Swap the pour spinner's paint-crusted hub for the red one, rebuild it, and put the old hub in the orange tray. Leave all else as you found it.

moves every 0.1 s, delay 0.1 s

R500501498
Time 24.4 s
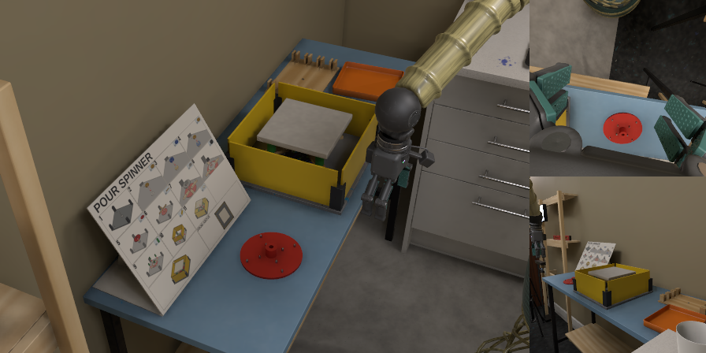C540 R565741517499600499448499415112e651638581

B500500497
R500500499 B500500490
B500500480
B500500470
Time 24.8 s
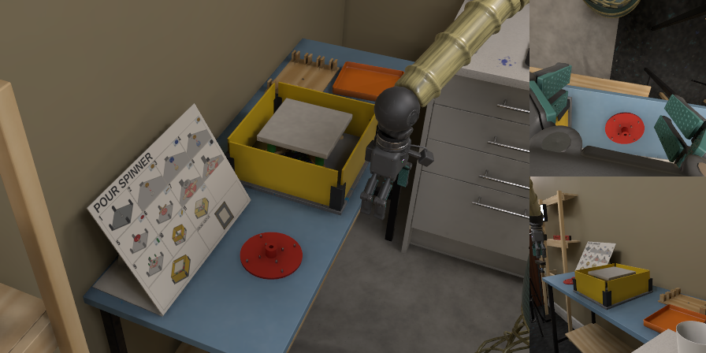C540 R565742519500600500446499416112e652638581

R504499502 B500500461
B500500452
B500500444
B500500437
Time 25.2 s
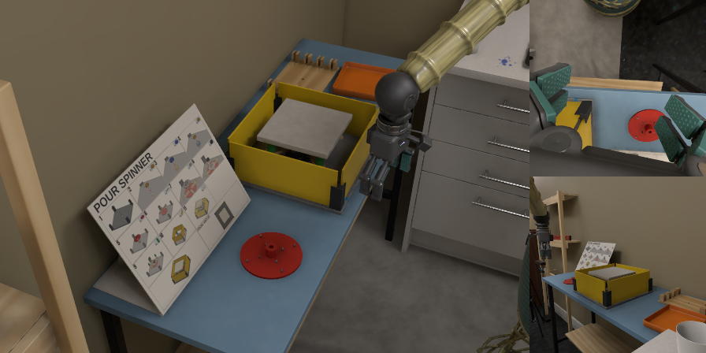C540 R569742536500600500436500423112e666637587

R500501498 B500500430
B500500427
B500500423
B500500420
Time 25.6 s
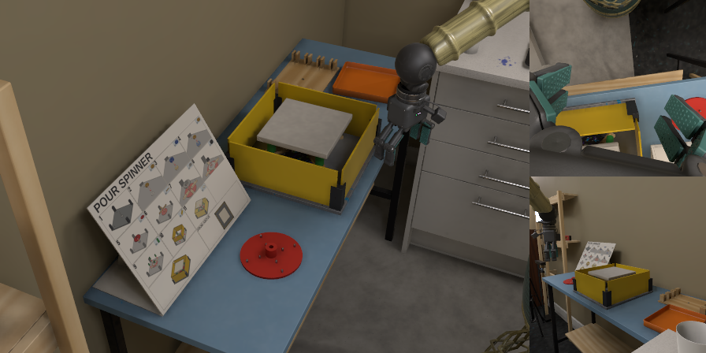C540 R584741566499600500419499441112e690637592

B500500419
B500500420
B500500421
B500500425
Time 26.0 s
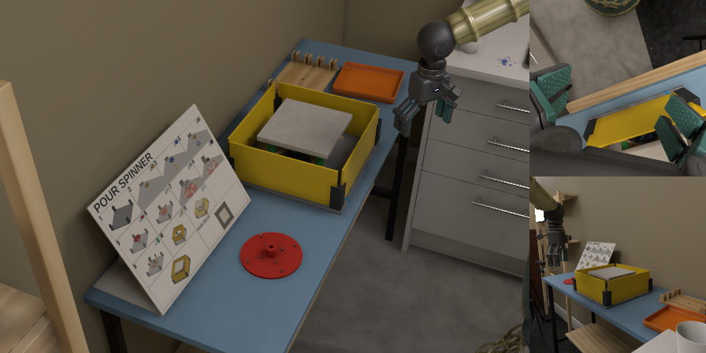C540 R603742591500600500407500462112e715637591

B500500429
B500500434
B500500439
B500500446
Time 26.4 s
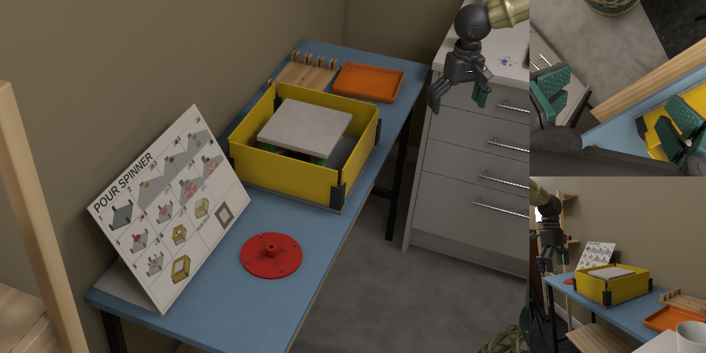C540 R625741606499600500402499480112e731637587

B500500456
B500500464
R498502498 B500500473
B500500483
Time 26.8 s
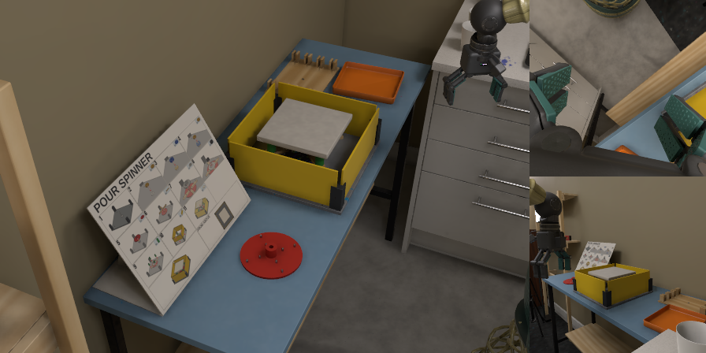C540 R636743615500600500400500492112e743637581

R504496496 B500499493
R496502499 B508499504
B521500515
B535500525
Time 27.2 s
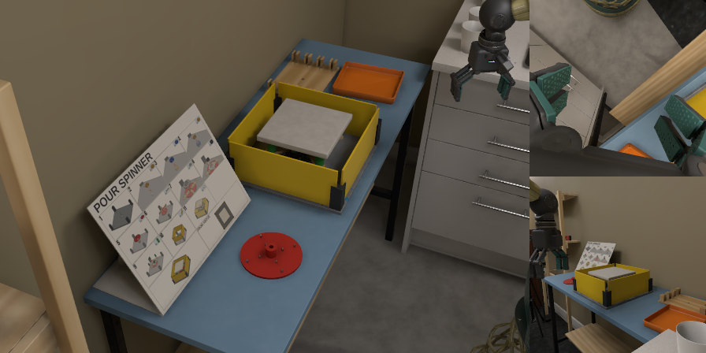C540 R639741617499600501400499494112e746637580

B546501531
B554502538
R491504501 B558502540
B559502537
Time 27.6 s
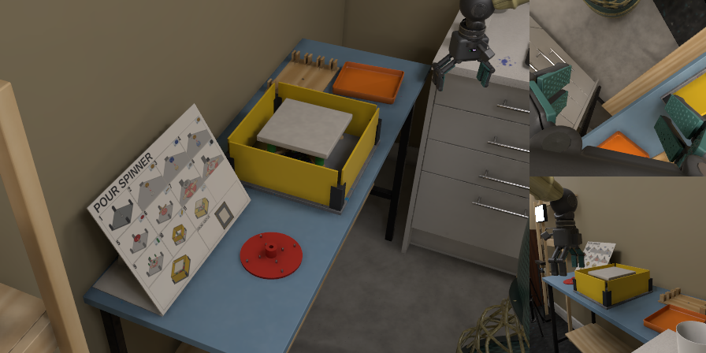C540 R626740633498600500402498483112e730638611

B555502535
B546501530
R503497497 B534501521
B520500513
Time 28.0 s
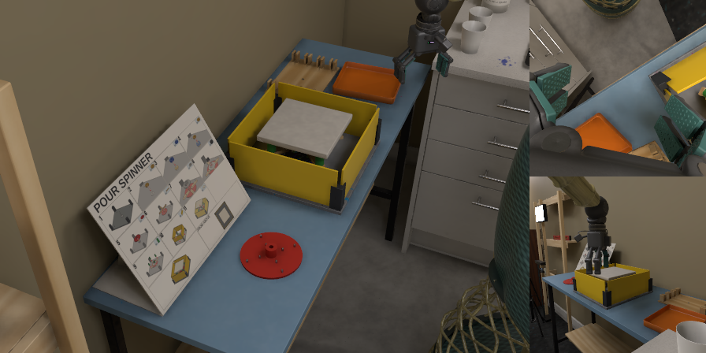C540 R606743645501600500403501474112e718638631

R516496504 B507500505
B499500507
B496500518
R494502497 B494500529
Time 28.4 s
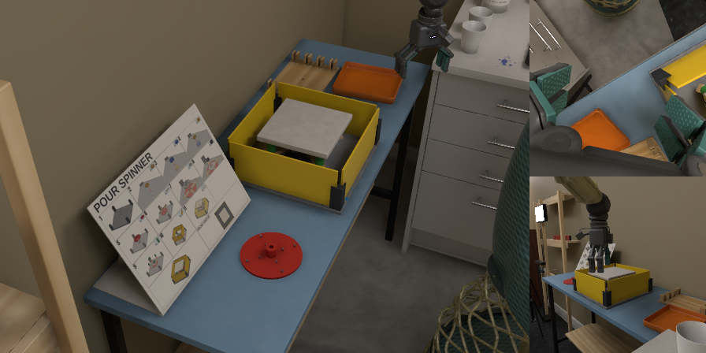C540 R607741646499600500404499471112e718638637

R501500501 B492500539
B490500547
R497500497 B488500556
B487499564
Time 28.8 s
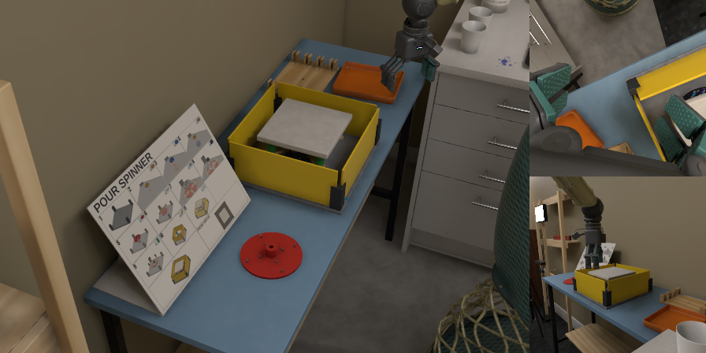C540 R595741631499600500409499459112e708638637

B486499570
B485499574
B485499577
B485499580
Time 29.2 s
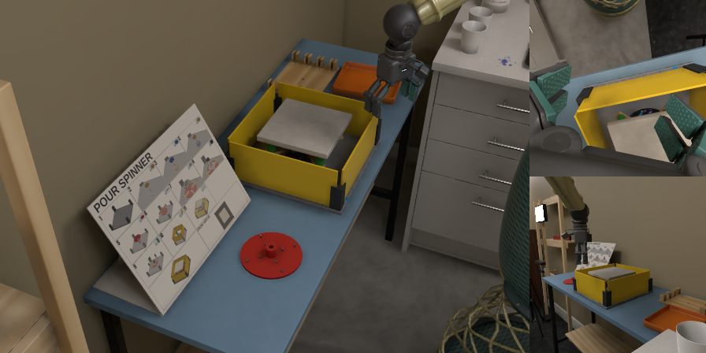C540 R580741603499600500419499441112e689638632

B484499581
R500500500 B483499581
B484499578
B485499573
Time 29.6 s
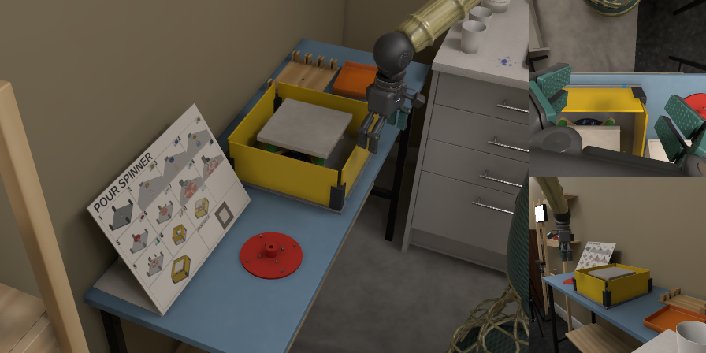C540 R571742568499600500436499423112e670638623

B487499567
B489499561
B490499553
B491499544
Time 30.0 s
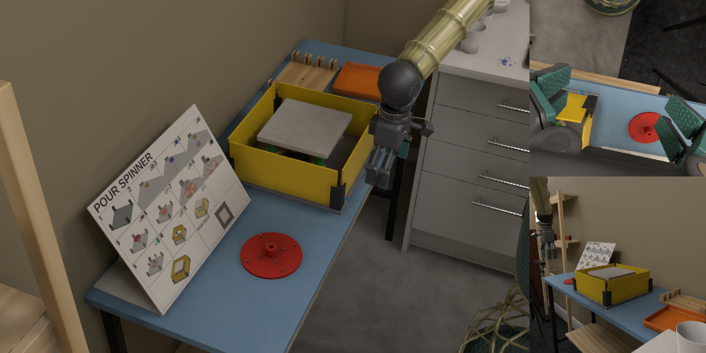C540 R569742536500600500454500411112e653638610

R501499501 B493499535
B496500524
B498500514
R499500502
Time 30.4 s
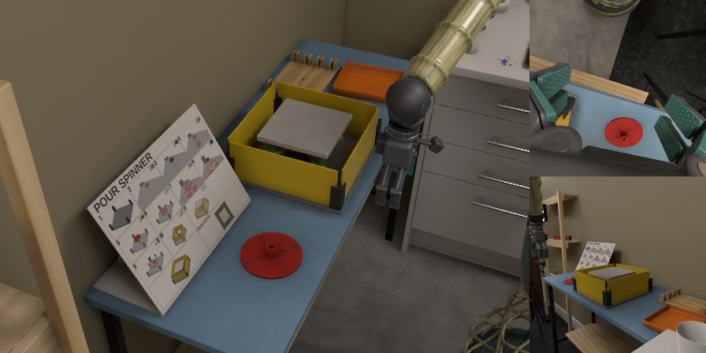C540 R571741525499600500461499408112e648638605

R500500501
hold
hold
R499500511500494500500
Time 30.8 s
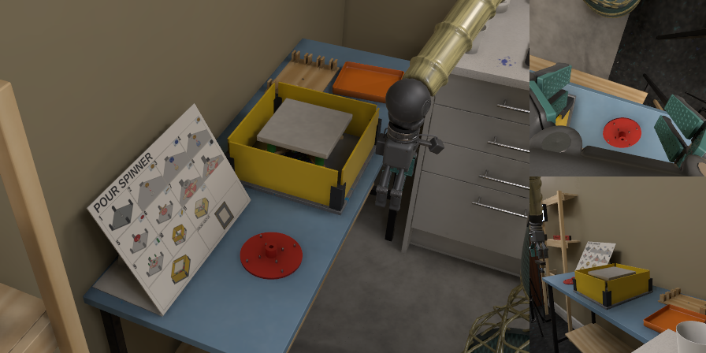C540 R571741525499600499461499408112e648638605

R498500525500486500500
R496501542500477500500
R494503553500469500500e497522559
R494507558500466500500e497529565
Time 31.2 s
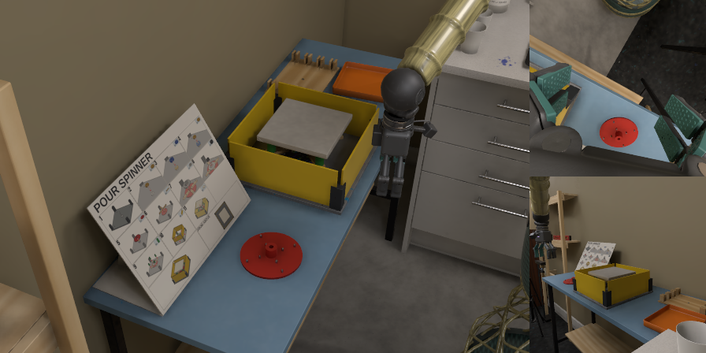C540 R570742538499600500486499401112e648641616

R494509560500466499500e501531562
R494509561501466500500e504532559
R494508559501466500460e507532555
R494509560501465500460e509533552
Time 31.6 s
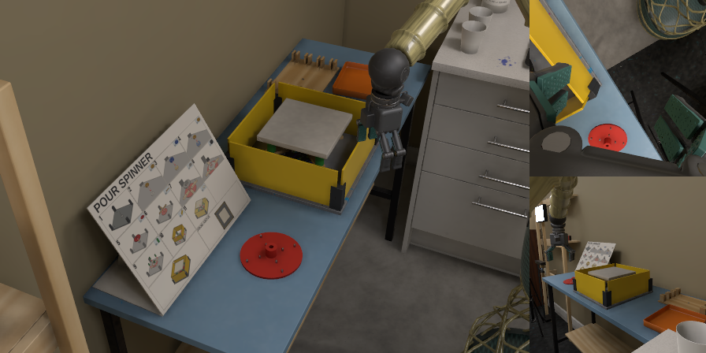C540 R567745565499600499537499407112e649654643

R494509561501465500460e511534549
R494509560501466500460e513534544
R494508557501467500473e514532539
R495506544500474500500e511525528
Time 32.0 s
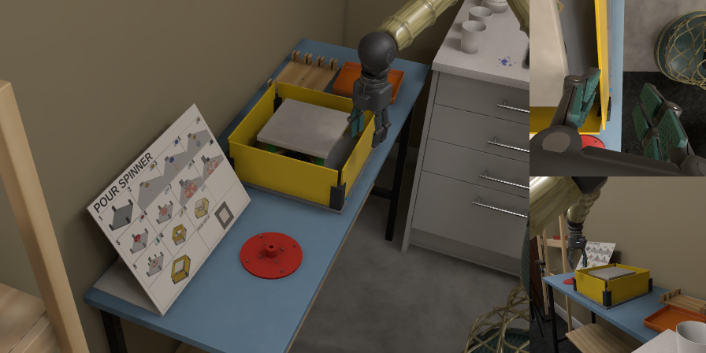C540 R565750591500600500579500438047e654669666

R496504530500482500500e508516518
R499502514501491500500e503507507
Re500501501
R500499499501500500500
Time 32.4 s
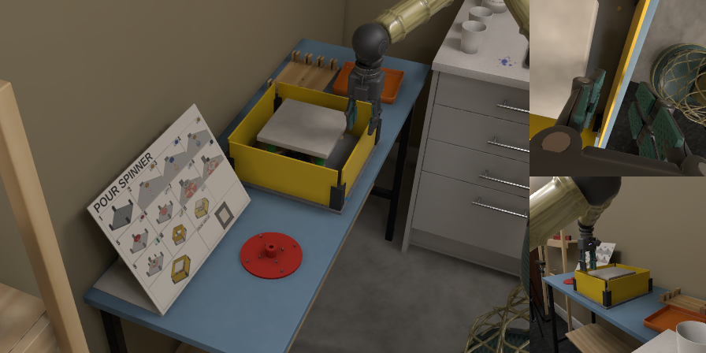C540 R564751602500600499591500458044e658677675

hold
R500501499500500500486
R501504498
R501510498
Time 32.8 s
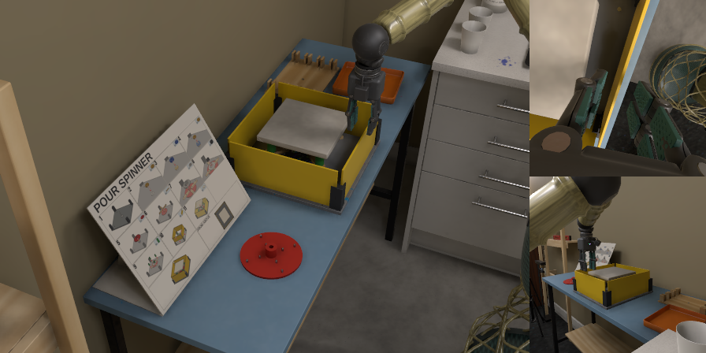C540 R564752602500600500591500458031e658677675

R501518499
R500524499
R500525500e494509503
R500522499e495509503
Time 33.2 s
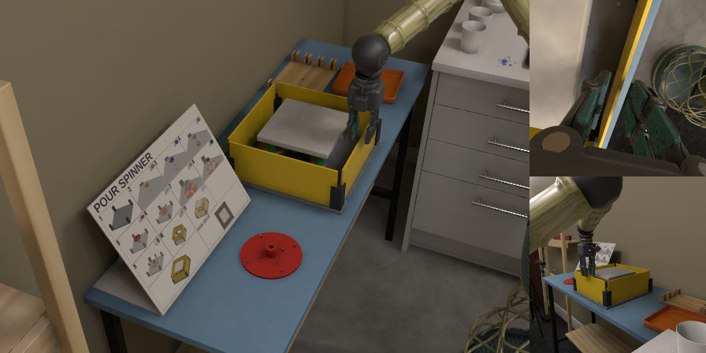C540 R564760602500600500591500458030e656679675

R500515500e497506502
R500508500e498503501
Re499502501
hold
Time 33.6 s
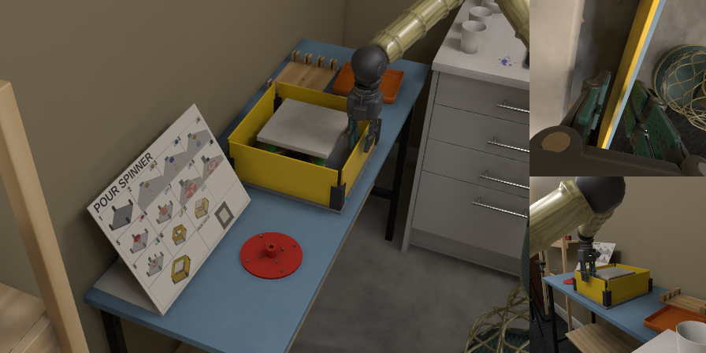C540 R564766602500600500591500458030e655682676

hold
R500500499500500501470
hold
hold
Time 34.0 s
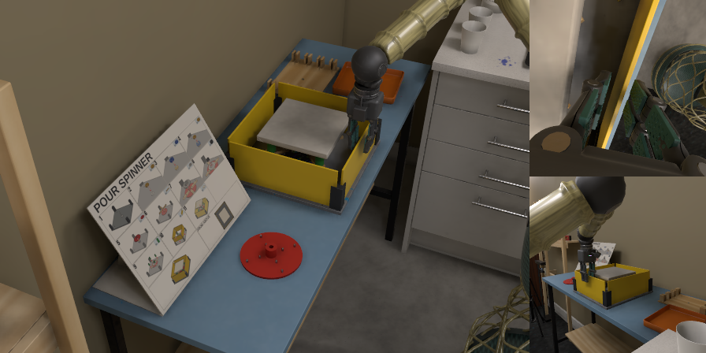C540 R564766602499600500591501458022e655682676

hold
hold
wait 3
R500491500
R500481500
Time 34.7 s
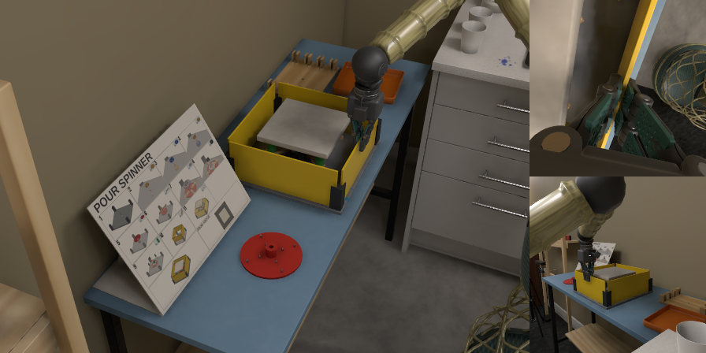C540 R564766602499600500591501457004e655682676

R500469499e507490497
R500461499501500500500e508488496
R500455499e509486494
R500455499e509486494
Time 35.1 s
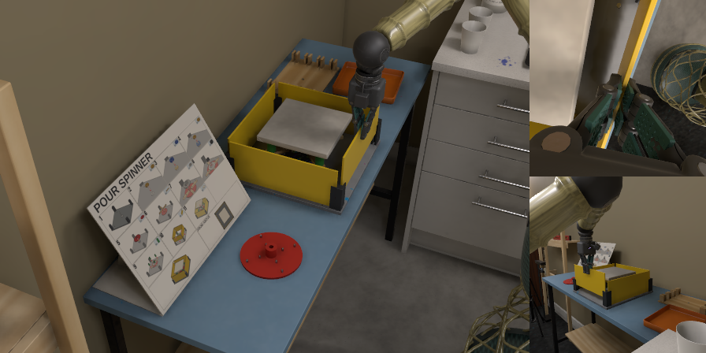C540 R564754602499600500590501457004e658678675

R501457499
R500464500
R499475501
R498487506
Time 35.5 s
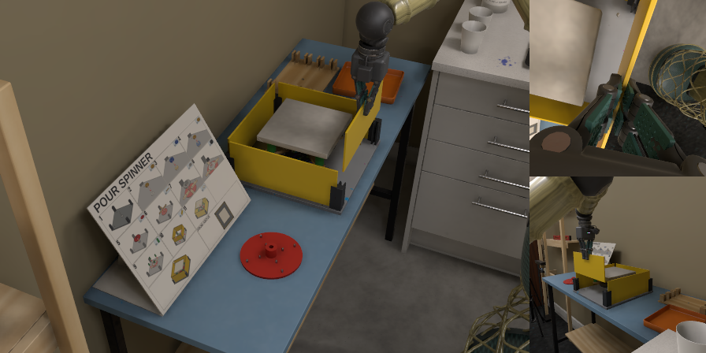C540 R564734602499600500590501457004e662671672

R494496520
R490499535e506512513
R487500547e506516516
R484500554e507516516
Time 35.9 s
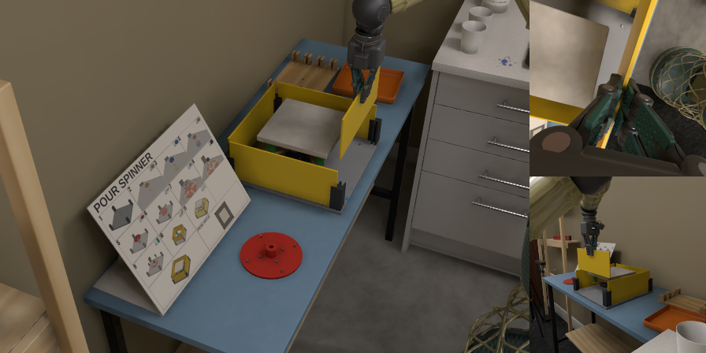C540 R562732610499600500591501457004e663673674

R484500556e506514514
R484500556e505513511
R484500556e503512509
R483499556e501512508
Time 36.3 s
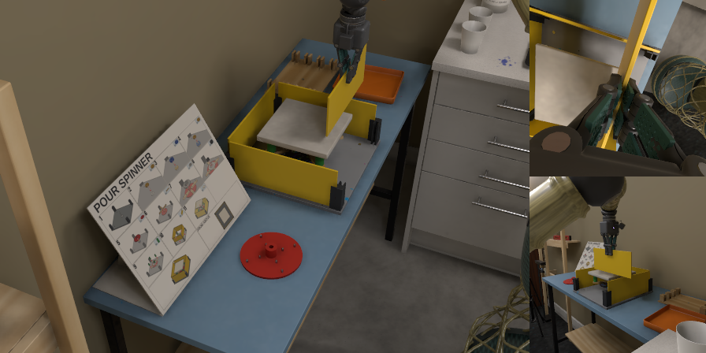C540 R554732638500600500590500457004e666681682

R483499556e499510507
R484500557e497510506
R484500556e495510504
R483499556e492510502
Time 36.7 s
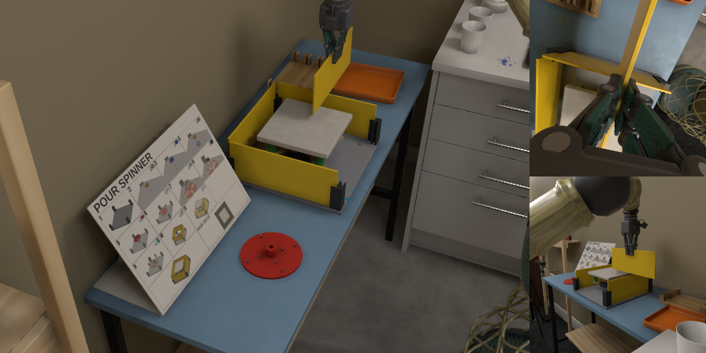C540 R548732659500600500590500457004e665685684

R483499556e489510500
R483499556e486509499
R483500556e483510497
R483500556
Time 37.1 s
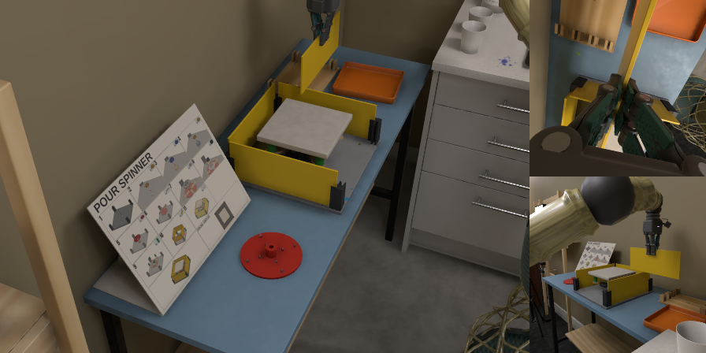C540 R542732684500600499590500457004e661689684

R483503556
R484507554501500501500
R486519545
R489530534e482521501
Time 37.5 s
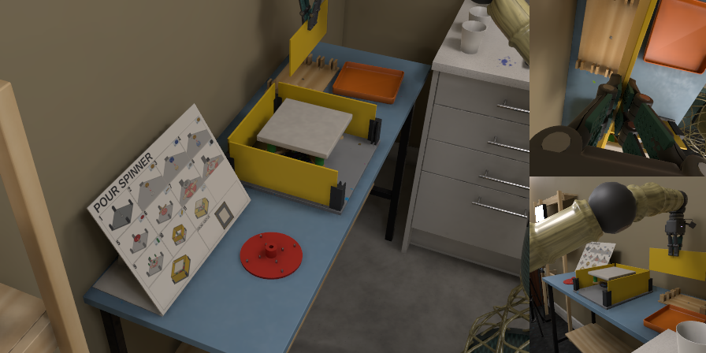C540 R535734709500600499590500457004e650694681

R493538519e492522507
R497539507
R499531500
R499520498
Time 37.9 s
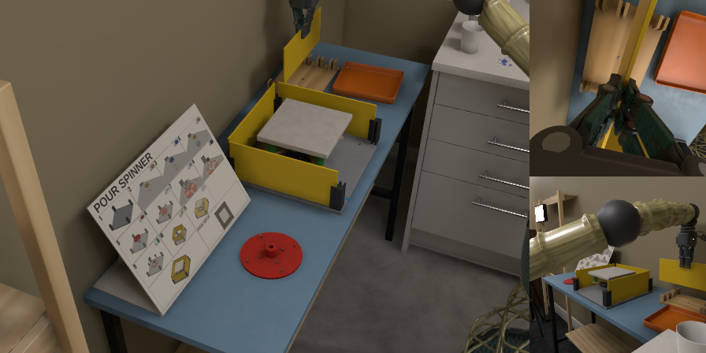C540 R532749719500600500590501457004e646703683

R500510498
hold
hold
hold
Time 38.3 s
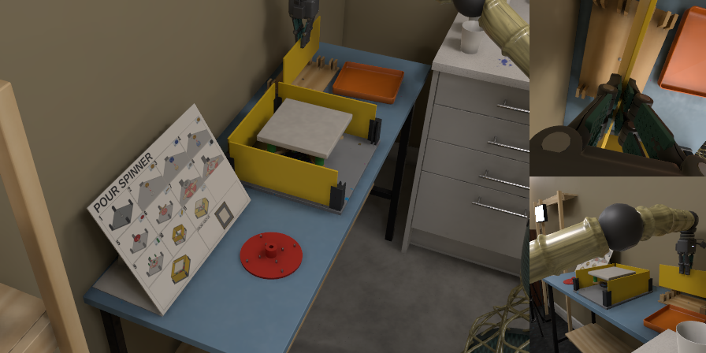C540 R532755719499600500590501457004e647705685

hold
hold
R500499499
R500499498
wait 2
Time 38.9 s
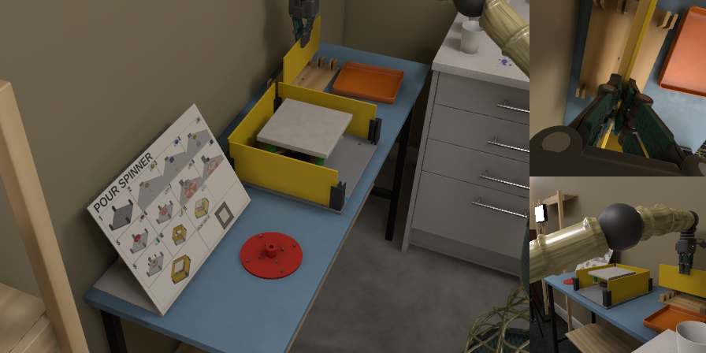C540 R532755719499600500590501457004e647705685

R500498499
hold
R500499500
R501500501
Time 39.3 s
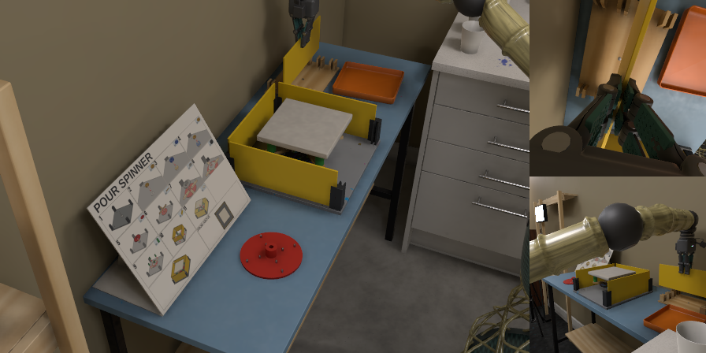C540 R532754719499600500590501457004e647704685

R502504502
R501509501
R501514500
R500518500
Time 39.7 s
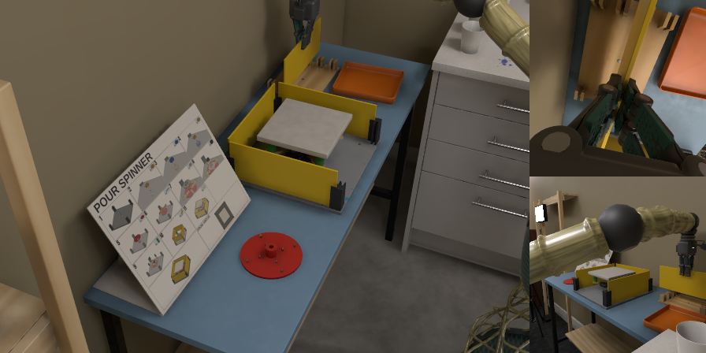C540 R532759719499600500590501457004e648706685

R500519499
R500518499e502510505
R500514499
R500509499
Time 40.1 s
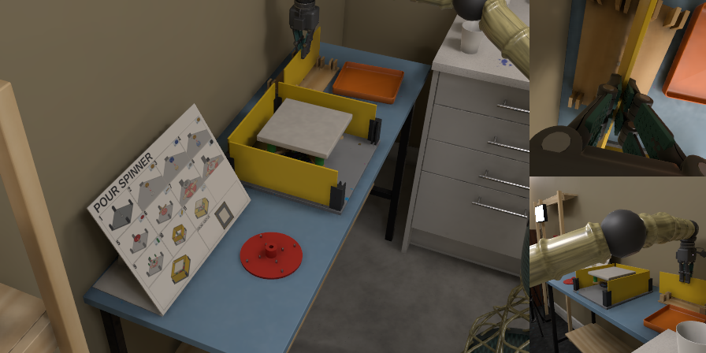C540 R532766720499600500590501457004e648709687

R500503499
R500500499
hold
hold
R500500499500500500510
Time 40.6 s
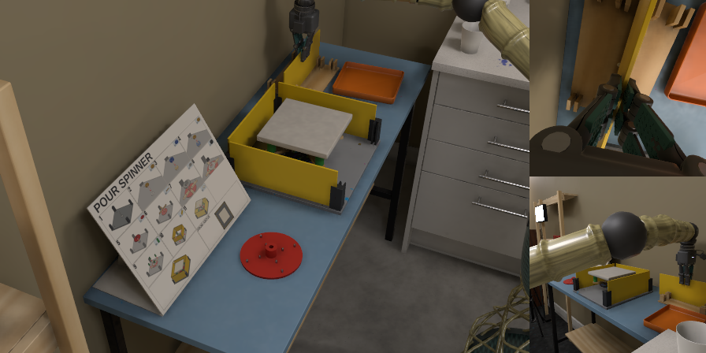C540 R532768720499600500590501457004e648710687

R500500499500500500508
hold
hold
R498499500
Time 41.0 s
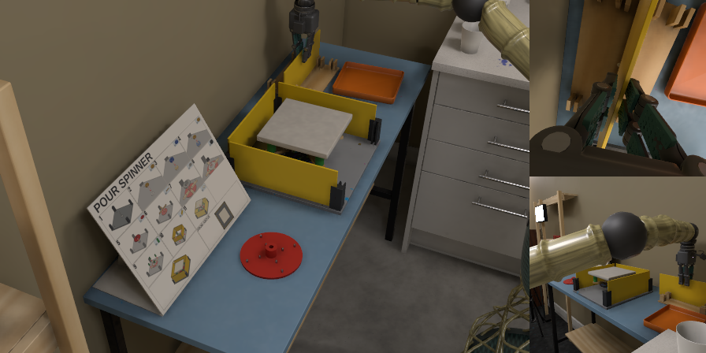C540 R532768720499600500590501457014e648710687

R494500502
R490501503
R489501504
R491500503
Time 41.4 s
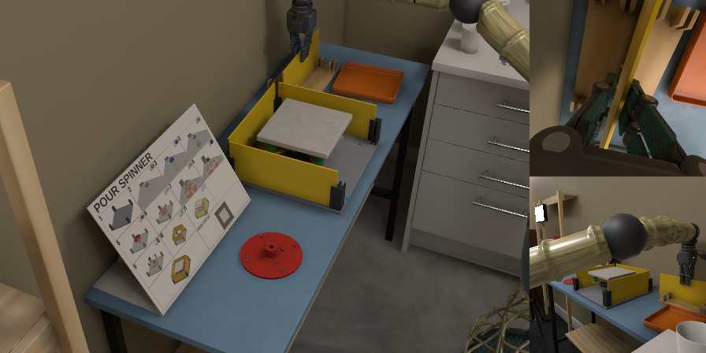C540 R530768721499600500590501457014e645711686

R494500502
R496500501500500501540
R498499500500500501540
R500499500500500500540
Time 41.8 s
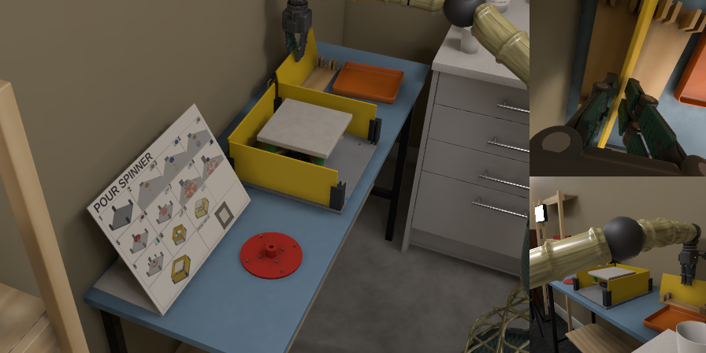C540 R527768722499600500590501457015e641712684

R500499499500500500540
R500500499500500500517
hold
hold
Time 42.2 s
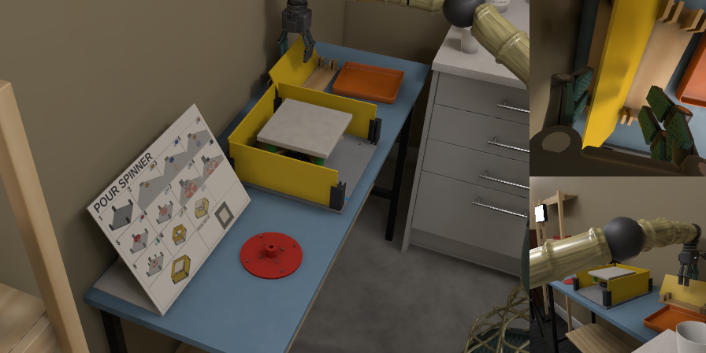C540 R527768722499600500590501457072e641712684

R500499499
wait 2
R500493499
R500485498
R501474493501500501500
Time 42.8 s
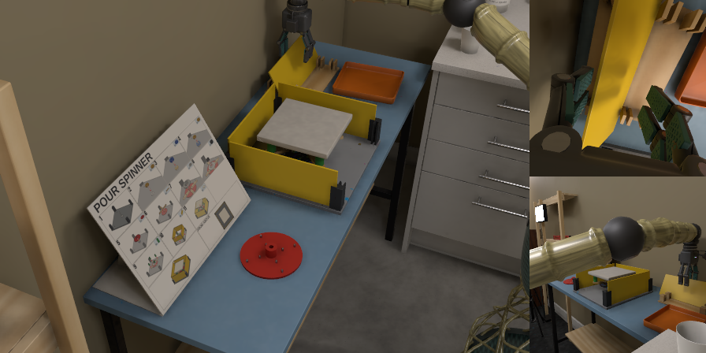C540 R527768722499600500590501457072e641712684

R502467484502500502500e510484501
R503466469502500504500
R504471455502500505500
R505481447503500506500
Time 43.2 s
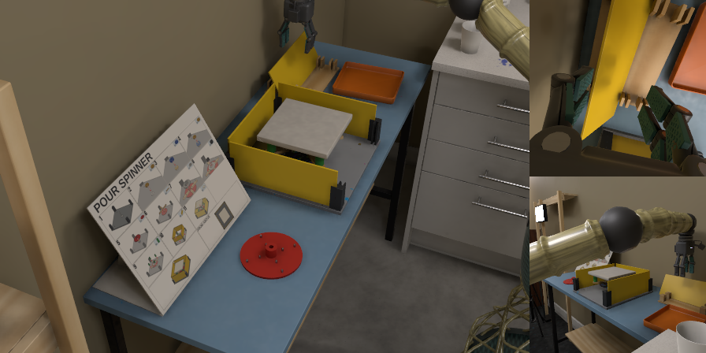C540 R527756715495600502590505457072e646705684

R506491444503500507500e528484508
R506497442503500507500e523489507
R505500442503500507500e519491505
R505500441503500507500
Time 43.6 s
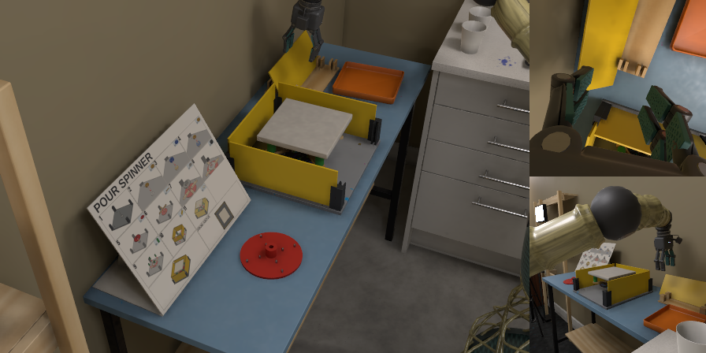C540 R529750692485599507589516458072e658697687

R505500442503500507500
R505500443502500507500e509489498
R506500444503500508500e507489497
R508500448505500511500e511488498
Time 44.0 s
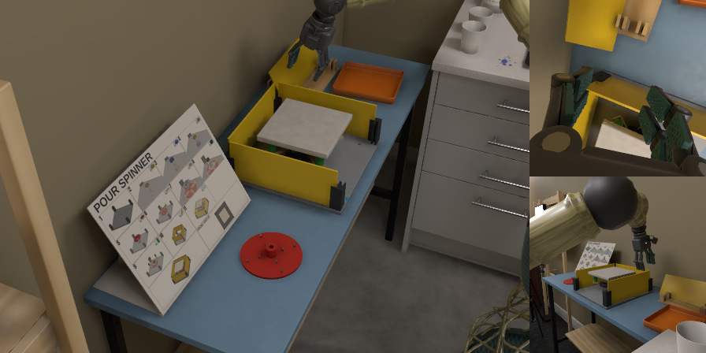C540 R531750667474596513587529459072e663691686

R512499451507500515500e515488499
R516499457508500519500e521488502
R518499463510499522470e522489502
R519499465511499523500e517492502
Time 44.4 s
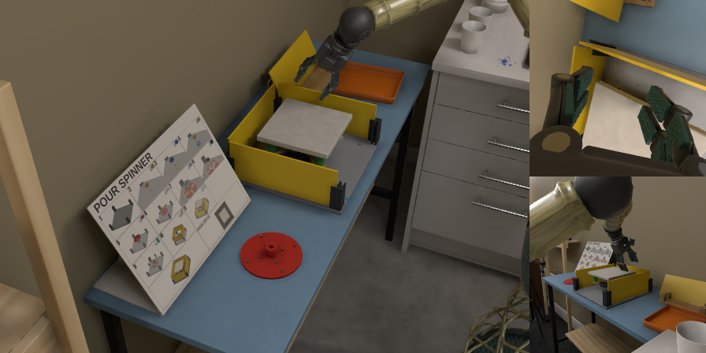C540 R536750646454586523578551463072e669686686

R519500464510500524500e509495500
R518499463510500524500e500497498
R519499463511500524500e491501497
R519498464512500524500e481503494
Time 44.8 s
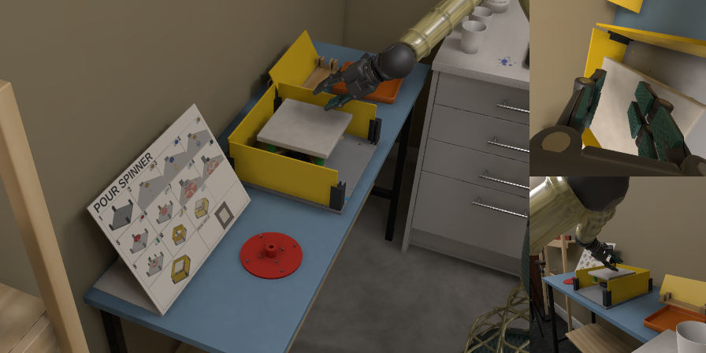C540 R546750628425556536550583476042e672683685

R518498464512500524500e472502491
R518498463511500524500e462503485
R517499465511500523500e456504481
R513503475508500517500e461505482
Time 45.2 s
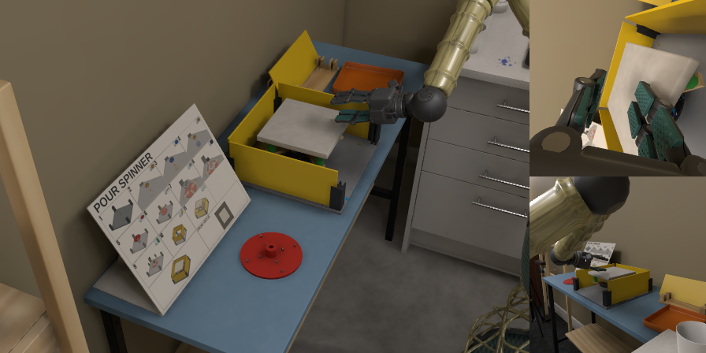C540 R553749614412525541522597489042e663684682

R507507485505500511500e471493478
R504509491503501507500e475471462
R504511490503501506500e474453443
R503519493503501504500e470456435
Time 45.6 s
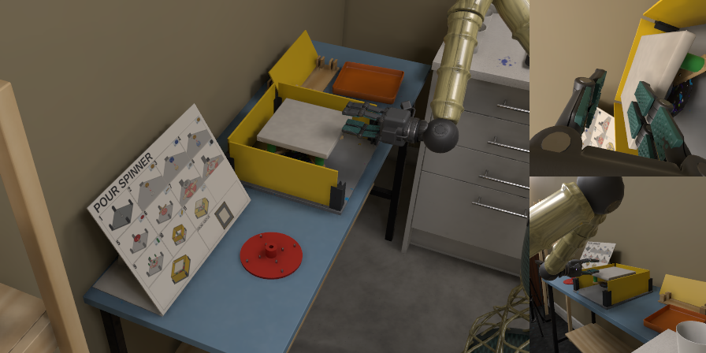C540 R558752606409504542503600498042e649679670

R501531498e465469435
R499532502e468484448
R498523501e476495466
R500512500500501500500e487499482
